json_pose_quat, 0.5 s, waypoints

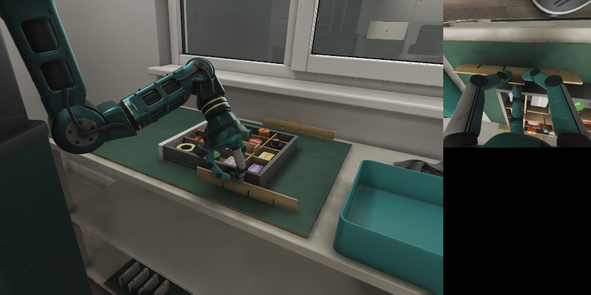R 231 -317 60, 7 -22 -97, 83 55 -6, 22, tips 0 -19 153, 16 9 153, -17 10 153. Base. Camera -342 -352 407, 89 10 -43, 12 -99 1
{"arm": {"position": [0.231, -0.317, 0.060], "rotation": [0.085, 0.466, 0.877, -0.081], "gripper": 0.022, "thumb": [0.000, -0.019, 0.153], "index": [0.016, 0.009, 0.153], "middle": [-0.017, 0.010, 0.153]}, "base": [0.000, 0.000, 0.000]}

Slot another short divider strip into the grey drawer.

{"arm": {"position": [0.231, -0.317, 0.056], "gripper": 0.010, "thumb": [0.000, -0.013, 0.153], "index": [0.011, 0.006, 0.153], "middle": [-0.012, 0.007, 0.153]}}
